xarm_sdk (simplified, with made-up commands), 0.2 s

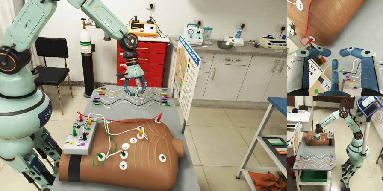R 553 -35 166, 22 -29 -93, -24 91 -34, 26, tips 0 -21 132, 18 11 132, -18 10 132. Base. Camera 538 -828 631, 5 86 -50, 100 -2 6
arm.set_servo_cartesian([552.6, -35.3, 166.4, -159.9, 7.2, -162.6])
arm.set_gripper_position(153)
arm.move_thumb(0.0, -20.7, 132.2)
arm.move_index(18.4, 10.7, 132.5)
arm.move_middle(-17.8, 10.0, 132.5)
base.move(0.0, 0.0, 0.0)

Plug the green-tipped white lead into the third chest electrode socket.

arm.set_servo_cartesian([511.7, -3.6, 157.0, -167.8, -1.4, -161.7])
arm.move_thumb(0.0, -20.9, 132.7)
arm.move_index(18.2, 10.3, 132.6)
arm.move_middle(-17.7, 9.9, 132.5)
base.move(-0.1, 0.2, 0.0)
